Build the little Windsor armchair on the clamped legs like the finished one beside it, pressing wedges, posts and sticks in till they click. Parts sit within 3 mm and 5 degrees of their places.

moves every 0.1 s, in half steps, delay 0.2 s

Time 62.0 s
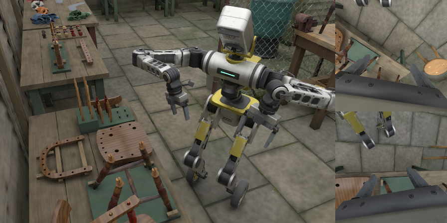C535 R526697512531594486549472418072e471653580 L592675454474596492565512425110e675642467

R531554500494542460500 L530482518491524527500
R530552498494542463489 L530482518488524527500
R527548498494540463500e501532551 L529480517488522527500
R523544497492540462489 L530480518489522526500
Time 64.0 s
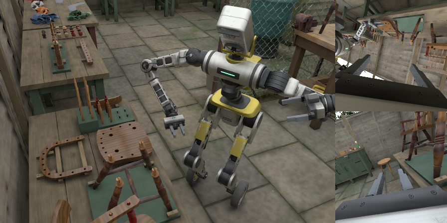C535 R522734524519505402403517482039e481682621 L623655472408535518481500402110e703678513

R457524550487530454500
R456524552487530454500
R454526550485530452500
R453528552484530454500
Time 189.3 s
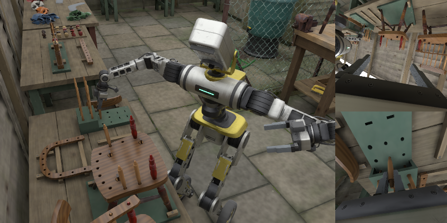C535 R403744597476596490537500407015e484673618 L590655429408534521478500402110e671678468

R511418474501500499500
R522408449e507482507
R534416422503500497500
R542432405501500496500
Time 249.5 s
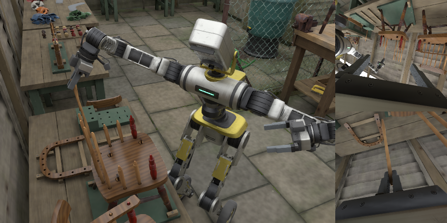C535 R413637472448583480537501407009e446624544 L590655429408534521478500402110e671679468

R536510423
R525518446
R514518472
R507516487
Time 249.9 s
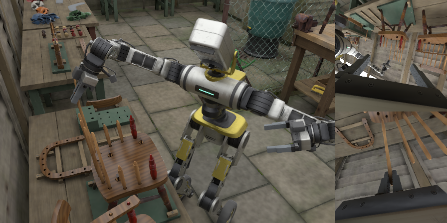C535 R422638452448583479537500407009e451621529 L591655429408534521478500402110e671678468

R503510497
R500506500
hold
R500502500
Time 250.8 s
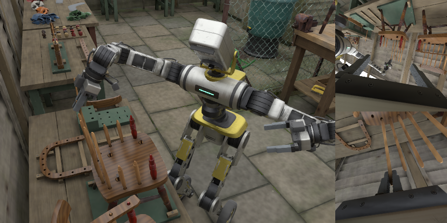C535 R423642449448583479538500407009e451623528 L591655429408534521478500402110e671678468

R501528501
R501526501
R503526503
R504524501
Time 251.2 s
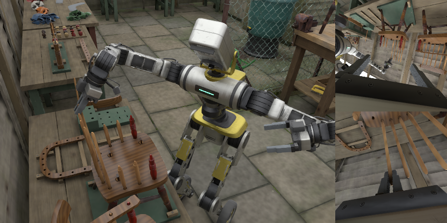C535 R423647450448583479537500407009e449625530 L590655429408534521478500402110e671678468

R503528500
R503532500
R503532500504500499500
R501516501e503496497
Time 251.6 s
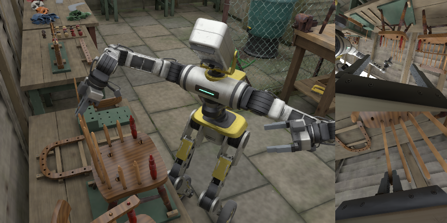C535 R424649450447582478537499407009e448626531 L591655429408534521478500402110e671678468

R500496500
R500492500504500496500
hold
hold
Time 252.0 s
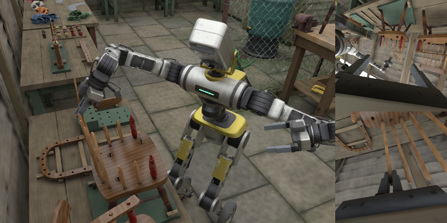C535 R424649450448583479537500407009e449625530 L590655429408534521478500402110e671679468

hold
R501500501
hold
R500498500
hold
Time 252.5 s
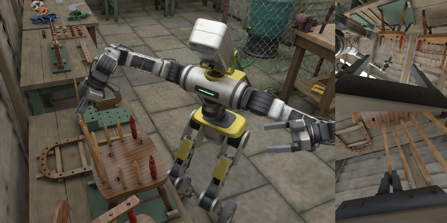C535 R424649450448583480537500407009e449625530 L590655429408534521478500402110e671678468

hold
R500500500
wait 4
R500500500500500500517
hold
hold
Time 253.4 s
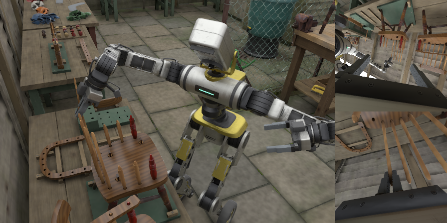C535 R424649450448583480537500407009e449625530 L590655429408534521478500402110e671678468

hold
R507488504
R521462510
R531440522
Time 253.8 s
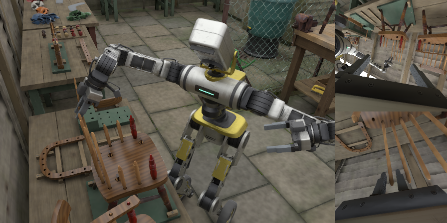C535 R424649450448583480537500407026e449625530 L590655429408534521478500402110e671678468

R530434543
R517448572499500501500
R492470603e477502589
R474490622500500503500e473516611
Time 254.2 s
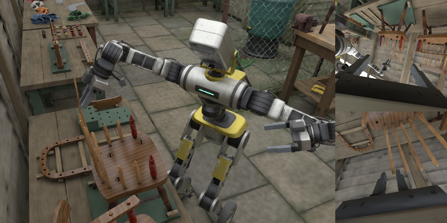C535 R430636457448583479537500407026e450620536 L591655429408534521478500402110e671678468

R465504625500500503500
R461518624500500503500
R455530621500500503500
R454540617499500501504
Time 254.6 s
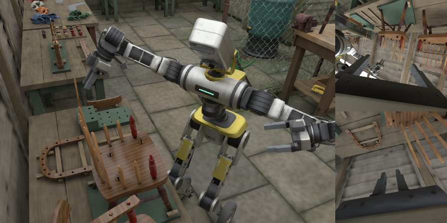C535 R425635483446581478538500407026e445627561 L591655429408534521478500402110e671678468

R452546612
R451550611501502501506
R451552608
R451552608500500503500
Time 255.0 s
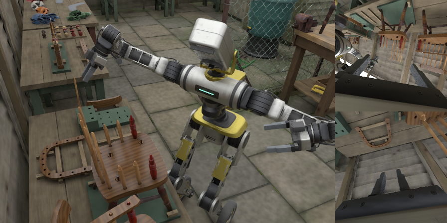C535 R415644509445580477538500407032e447643583 L591655429408534521478500402110e671678468

R452552610
R452550610e546574562
R451550608499502501500
R451550608499502501503
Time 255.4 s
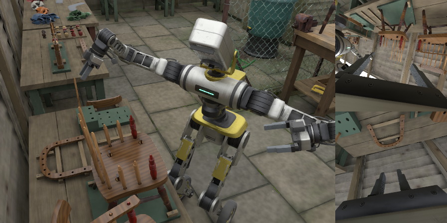C535 R405655534444579477538500407032e457660600 L591655429408534521478500402110e671678468

R451550611500500503500
R452552610e546544530
R452552610e540540522
R451550608500500503500e533532515
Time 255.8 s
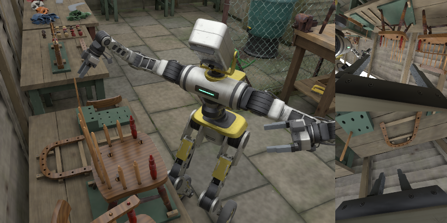C535 R395667558443578476538500407035e468672608 L591655429408534521478500402110e671679468

R451550608e527522512
R452550607e518516507
R455548604500502503500e509510503
R460548590e504506501
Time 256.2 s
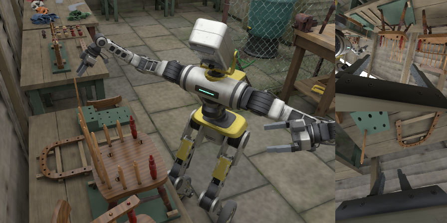C535 R385678583442578476538500407035e474677611 L591655429408534521478500402110e671678468

R471546564e503506500
R481538537
R489526517
R497516506
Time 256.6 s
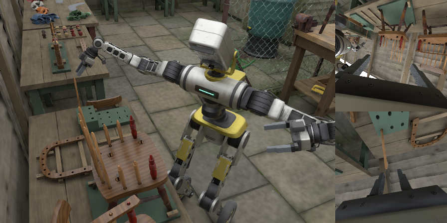C535 R378689600441577476537500407035e475679611 L590655429408534521478500402110e671679468

R500510500
R500506500
hold
hold
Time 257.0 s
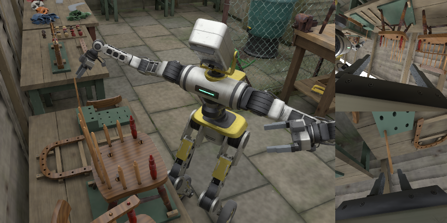C535 R377692602441577476537500407035e475680611 L591655429408534521478500402110e671678468

hold
R487514493
R476530488499498501500
R472536486
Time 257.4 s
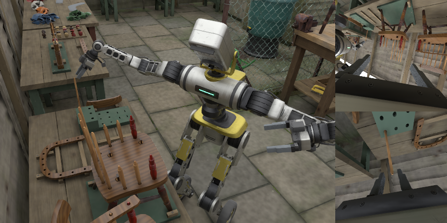C535 R376693601441577476537500407035e475679611 L591655429408534521478500402110e671678468

R473532488
R481522490
R489514495
R494508497
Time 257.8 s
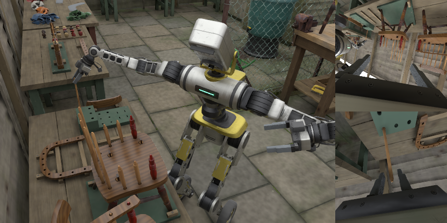C535 R370700599440576475538500407035e472679609 L590655429408534521478500402110e671678468

R496504499
hold
hold
R501500499500500500465
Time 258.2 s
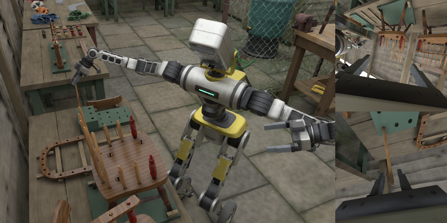C535 R369701598440576475538500407035e471679609 L590655429408534521478500402110e671678468

hold
hold
hold
hold
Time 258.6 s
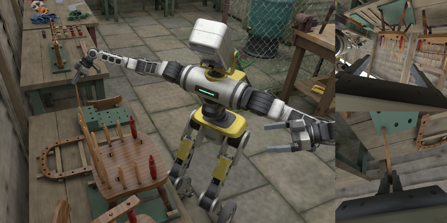C535 R369701598440576475538500407009e472679609 L591655429408534521478500402110e671678468

hold
R500472500
R500440500e487482496
R500406500e476470490
R501386499e470460488
R508380480501502499500e467456485
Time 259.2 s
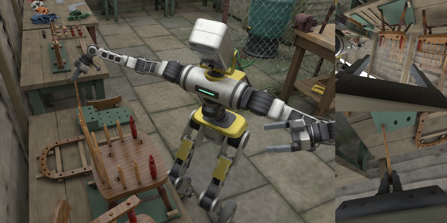C535 R370693598440576475538500407009e469675608 L591655429408534521478500402110e671678468

R516390457
R529416427501500499500
R539444402
R544460389500500497500
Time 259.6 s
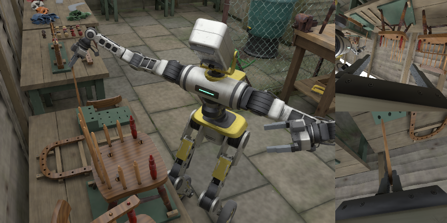C535 R372668592441577476537500407009e463667605 L590655429408534521478500402110e671678468

R548466385501500496500
R549468383501498496500
R548468385501498496500
R546468383
